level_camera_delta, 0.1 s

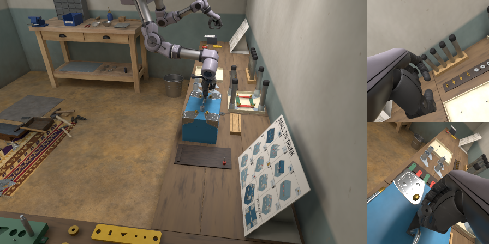R 124 650 1271, 0 100 -1, 10 1 99, 17, tips 14 28 124, 22 61 125, 5 59 125, -11 40 62, -27 38 56. L 244 460 1993, 5 100 -1, -100 5 5, 7, tips 15 -31 108, 22 -62 109, 5 -43 74, -11 -40 66, -27 -38 59. Base. Camera 1623, 0 55 84, 100 0 0

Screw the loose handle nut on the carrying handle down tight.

R499500500501554499485t503516495i499492497m500492496r500500497l500500498 L500500500500500500501t500499500i500500500m500500500r500500499l500500500 B500500500
